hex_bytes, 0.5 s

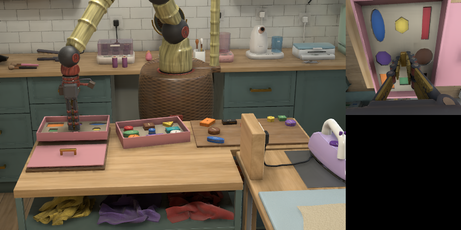R -399 764 2019, 0 100 1, 5 1 -100, 13. Camera 829, 0 34 94, 100 1 0

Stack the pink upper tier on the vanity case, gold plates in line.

C427ED68D7F07F6793F21
